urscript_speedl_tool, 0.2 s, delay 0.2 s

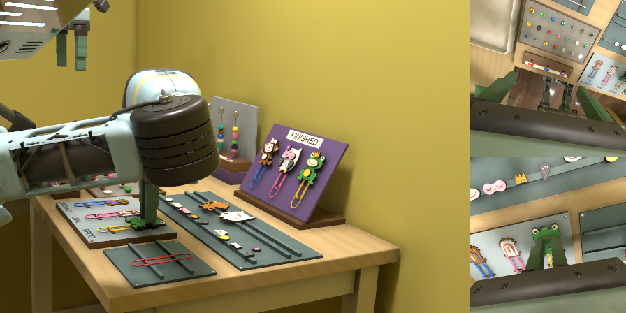R -138 321 1015, 1 100 1, 48 0 -88, 14. L -363 82 1339, 0 100 0, 57 0 -82, 110. Base. Camera 346, 1 20 98, 100 -5 0

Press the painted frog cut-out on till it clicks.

speedl(in_tool([0.000, 0.000, 0.024, 0.00, 0.00, 0.00]), a=5) # right
rq_move(223) # right
speedl(in_tool([0.000, 0.000, 0.000, 0.00, 0.00, 0.00]), a=5) # left
rq_move(0) # left
set_base([0.000, 0.000, 0.00])
